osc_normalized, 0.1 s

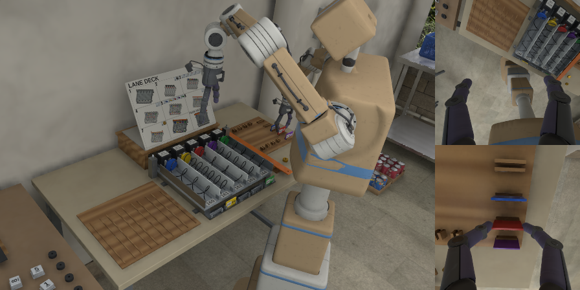R 207 -680 38, 0 0 -100, -50 -87 0, 51, tips 0 -34 146, 0 34 147. L 394 111 495, 0 0 -100, 0 -100 0, 126, tips 0 75 146, 0 -74 147. Base. Camera 92 1199 1105, 20 -81 -55, -95 -29 9

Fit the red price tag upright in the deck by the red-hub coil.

[0.002, -0.002, 0.105, -0.013, 0.005, 0.000, 0.44, 0.000, 0.000, 0.000, 0.000, 0.000, 0.000, 0.000, 0.000, 0.000, 0.000, 0.000, 0.000, -1.00, 0.000, 0.000, 0.000, 0.000, 0.000, 0.000, 0.000, 0.000, 0.000]
